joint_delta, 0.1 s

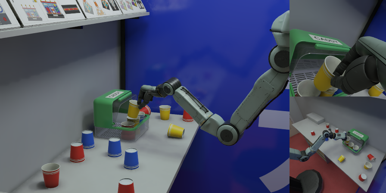R joints 2 24 102 -22 -66 35, 788 -74 192, 49 -4 -87, 71 -55 43, 0, tips 20 50 148, 22 64 150, 8 54 76, -14 52 68. Torso joints 652. Base. Camera -158 1530 742, 48 -84 -26, -87 -50 1

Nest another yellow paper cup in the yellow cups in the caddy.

R521514452463541551500t501509497i502491497m500500500r500500500
